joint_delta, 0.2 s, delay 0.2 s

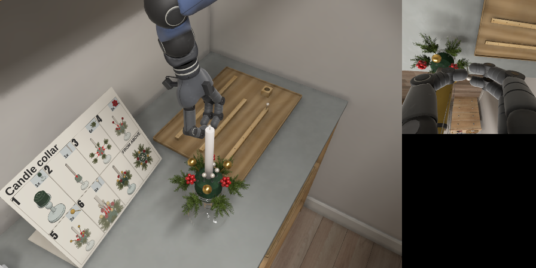R joints 106 34 -128 95 -72 21 -127, 732 -297 259, -27 -7 -96, 6 -100 6, 3, tips 0 -14 159, 15 9 159, -15 13 160. Torso joints 920. Base. Camera 400 226 898, 38 -57 -73, -83 -56 0

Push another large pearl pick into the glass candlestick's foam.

R483449509523507483496497t500502499i500500500m500497498 B500500499
